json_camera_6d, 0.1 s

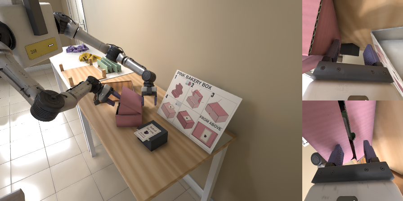R -217 -3 1065, 77 53 36, -64 66 40, 55. L -12 19 1096, 1 99 -10, 100 -1 2, 66. Base. Camera 1449, 0 -85 -53
{"right": {"position": [-0.217, -0.003, 1.065], "rotation": [0.025, 0.534, -0.845, -0.637, 0.660, 0.398], "gripper": 0.055}, "left": {"position": [-0.012, 0.019, 1.096], "rotation": [-0.023, 0.100, 0.995, 1.000, -0.011, 0.024], "gripper": 0.066}, "base": [0.000, 0.000, 0.000]}

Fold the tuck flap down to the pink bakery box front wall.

{"right": {"position": [-0.220, 0.005, 1.071], "rotation": [0.025, 0.535, -0.845, -0.651, 0.650, 0.392], "gripper": 0.055}, "left": {"position": [-0.012, 0.019, 1.097], "rotation": [-0.023, 0.101, 0.995, 1.000, -0.011, 0.024], "gripper": 0.066}, "base": [0.000, 0.000, 0.000]}
